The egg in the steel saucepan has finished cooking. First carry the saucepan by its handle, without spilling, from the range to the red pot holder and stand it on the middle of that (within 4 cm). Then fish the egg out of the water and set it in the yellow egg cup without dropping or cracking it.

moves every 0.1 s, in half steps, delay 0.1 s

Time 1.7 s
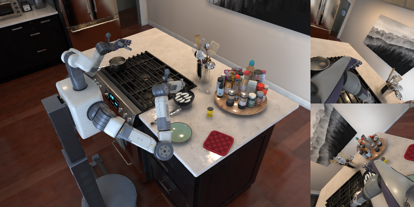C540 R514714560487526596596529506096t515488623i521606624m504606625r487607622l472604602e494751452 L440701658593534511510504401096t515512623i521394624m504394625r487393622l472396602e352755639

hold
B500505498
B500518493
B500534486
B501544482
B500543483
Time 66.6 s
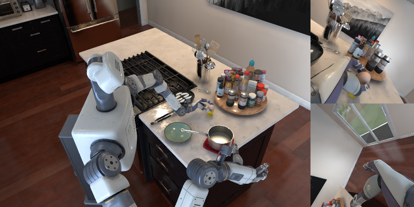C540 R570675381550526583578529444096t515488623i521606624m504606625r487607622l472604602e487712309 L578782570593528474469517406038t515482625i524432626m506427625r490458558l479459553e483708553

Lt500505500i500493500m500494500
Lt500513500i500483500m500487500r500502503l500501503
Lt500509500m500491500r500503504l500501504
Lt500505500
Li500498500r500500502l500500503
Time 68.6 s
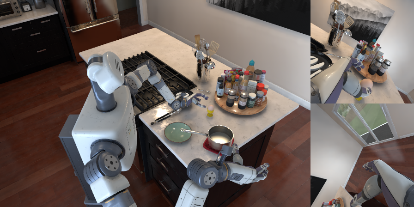C540 R570675381550526583578529444096t515488623i521606624m504606625r487607622l472604602e487712309 L565770574589538475467516407062t515492625i524415626m506415625r490460566l478460559e472690564

L427440520508502529500
L434446517507502525500
L460468511504502515500
hold
hold
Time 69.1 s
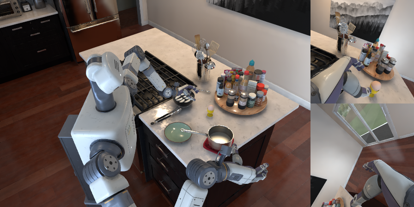C540 R570675380550526583578529444096t515488623i521606624m504606625r487607622l472604602e487712309 L552760577581553477464515408062t515492625i524415626m506415625r490460566l478460559e459673568

hold
hold
hold
L497498500
hold
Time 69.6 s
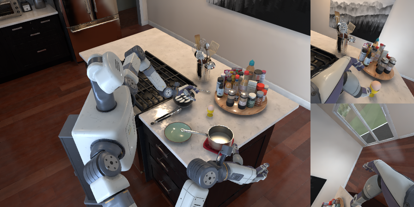C540 R570675380550526583578529444096t515488623i521606624m504606625r487607622l472604602e487712309 L552760577581553477464515408062t515492625i524415626m506415625r490460566l478460559e459674568

hold
hold
hold
hold
hold
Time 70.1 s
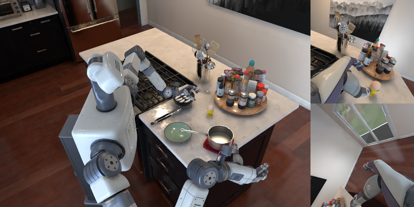C540 R570675380550526583578529444096t515488623i521606624m504606625r487607622l472604602e487712309 L552760578581553477464515408062t515492625i524415626m506415625r490460566l478460559e459674568

hold
hold
hold
hold
hold
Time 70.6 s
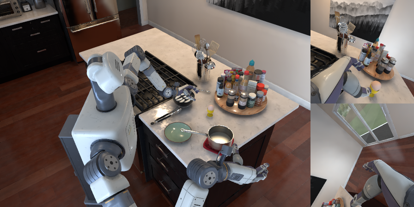C540 R570675380550526583578529444096t515488623i521606624m504606625r487607622l472604602e487712309 L552760578581553477464515408062t515492625i524415626m506415625r490460566l478460559e459674568

hold
hold
hold
hold
hold
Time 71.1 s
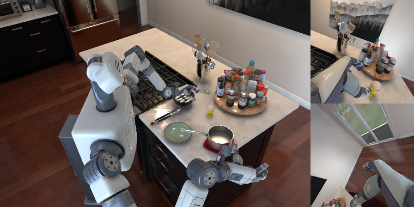C540 R570675380550526583578529444096t515488623i521606624m504606625r487607622l472604602e487712309 L552760578581553477464515408062t515492625i524415626m506415625r490460566l478460559e459674568

done
